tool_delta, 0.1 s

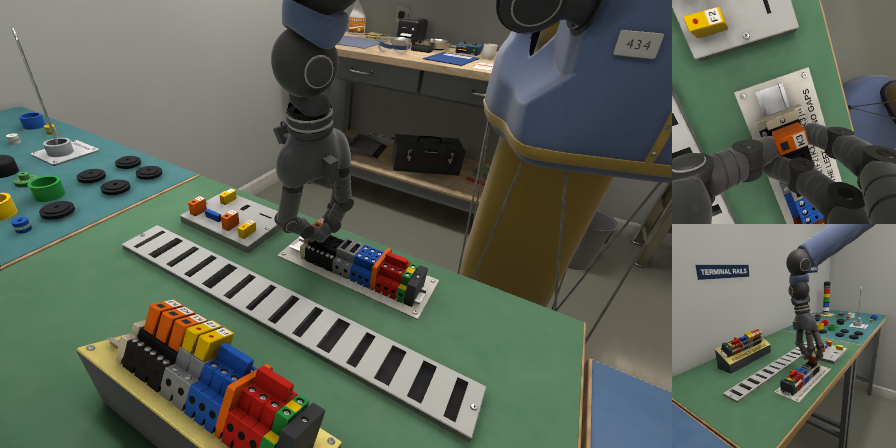R -9 348 500, 8 98 16, 79 -16 59, 2, tips 0 -16 173, 15 27 179, -15 -8 169. Camera 418, 3 56 83, 100 -5 0

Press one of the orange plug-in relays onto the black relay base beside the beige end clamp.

R500497514500500500498t500534479i500457481m500489493
